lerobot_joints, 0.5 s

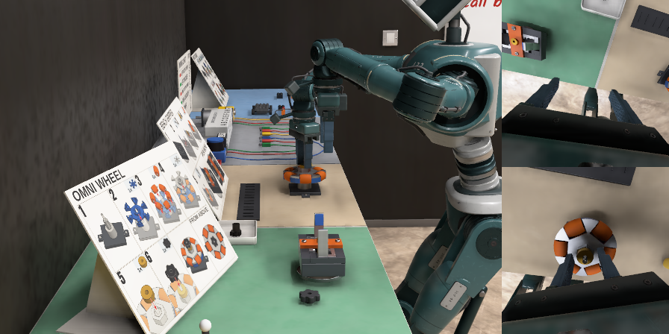R joints 92 32 -100 106 90 -81 45, 422 -94 937, -1 0 -100, 49 -87 -1, 44. L joints 113 73 -93 126 -74 101 -119, 339 296 1083, 0 0 -100, 13 -99 0, 93. Torso joints 411. Base. Camera 258 1963 1454, 15 -96 -25, -99 -15 -2
{"right_j1.pos": 92.0, "right_j2.pos": 31.7, "right_j3.pos": -99.9, "right_j4.pos": 106.1, "right_j5.pos": 89.5, "right_j6.pos": -80.9, "right_j7.pos": 45.1, "right_grip.pos": 40, "left_j1.pos": 112.9, "left_j2.pos": 73.4, "left_j3.pos": -93.2, "left_j4.pos": 125.6, "left_j5.pos": -73.6, "left_j6.pos": 101.2, "left_j7.pos": -118.9, "left_grip.pos": 85, "t1.pos": 410.7, "forward.pos": 0.0, "left.pos": 0.0, "turn_left.pos": 0.0}

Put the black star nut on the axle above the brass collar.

{"right_j1.pos": 98.7, "right_j2.pos": 52.4, "right_j3.pos": -97.1, "right_j4.pos": 118.8, "right_j5.pos": 94.9, "right_j6.pos": -87.1, "right_j7.pos": 36.8, "right_grip.pos": 40, "left_j1.pos": 110.0, "left_j2.pos": 90.3, "left_j3.pos": -92.9, "left_j4.pos": 114.1, "left_j5.pos": -84.1, "left_j6.pos": 105.7, "left_j7.pos": -119.1, "left_grip.pos": 52, "t1.pos": 411.0, "forward.pos": 0.0, "left.pos": 0.1, "turn_left.pos": 0.0}
